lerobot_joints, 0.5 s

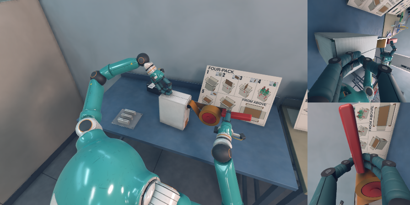R joints 49 54 16 135 -145 61 26, 587 -264 1046, 96 26 -2, 0 -6 -100, 16, tips 0 -17 146, 12 15 146, -12 18 146. L joints 134 75 -70 95 -50 68 -26, 535 60 1080, 12 -69 -71, 11 -71 70, 0, tips 0 6 144, 12 -2 145, -12 -2 145. Torso joints 323. Base. Camera -61 -374 1624, 56 53 -64, 65 -76 -5
{"right_j1.pos": 49.4, "right_j2.pos": 53.6, "right_j3.pos": 15.6, "right_j4.pos": 135.4, "right_j5.pos": -145.2, "right_j6.pos": 61.1, "right_j7.pos": 25.6, "right_grip.pos": 13, "right_thumb_x.pos": 0.0, "right_thumb_y.pos": -16.6, "right_thumb_z.pos": 145.6, "right_index_x.pos": 11.5, "right_index_y.pos": 15.3, "right_index_z.pos": 146.0, "right_middle_x.pos": -11.5, "right_middle_y.pos": 18.2, "right_middle_z.pos": 146.2, "left_j1.pos": 134.1, "left_j2.pos": 74.5, "left_j3.pos": -69.9, "left_j4.pos": 95.0, "left_j5.pos": -50.0, "left_j6.pos": 68.1, "left_j7.pos": -26.2, "left_grip.pos": 0, "left_thumb_x.pos": 0.0, "left_thumb_y.pos": 6.2, "left_thumb_z.pos": 144.2, "left_index_x.pos": 11.5, "left_index_y.pos": -2.3, "left_index_z.pos": 145.0, "left_middle_x.pos": -11.5, "left_middle_y.pos": -2.3, "left_middle_z.pos": 145.1, "t1.pos": 322.9, "forward.pos": 0.0, "left.pos": 0.0, "turn_left.pos": 0.0}

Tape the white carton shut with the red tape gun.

{"right_j1.pos": 51.9, "right_j2.pos": 55.8, "right_j3.pos": 15.7, "right_j4.pos": 134.9, "right_j5.pos": -143.1, "right_j6.pos": 62.3, "right_j7.pos": 25.4, "right_grip.pos": 1, "right_thumb_x.pos": 0.0, "right_thumb_y.pos": 4.4, "right_thumb_z.pos": 135.6, "right_index_x.pos": 11.5, "right_index_y.pos": -0.7, "right_index_z.pos": 139.0, "right_middle_x.pos": -11.5, "right_middle_y.pos": -2.6, "right_middle_z.pos": 137.7, "left_j1.pos": 133.6, "left_j2.pos": 74.6, "left_j3.pos": -70.0, "left_j4.pos": 95.4, "left_j5.pos": -50.0, "left_j6.pos": 67.7, "left_j7.pos": -26.3, "left_grip.pos": 0, "left_thumb_x.pos": 0.0, "left_thumb_y.pos": 5.0, "left_thumb_z.pos": 143.4, "left_index_x.pos": 11.5, "left_index_y.pos": -4.0, "left_index_z.pos": 145.8, "left_middle_x.pos": -11.5, "left_middle_y.pos": -4.6, "left_middle_z.pos": 146.0, "t1.pos": 322.9, "forward.pos": 0.0, "left.pos": 0.1, "turn_left.pos": 0.0}
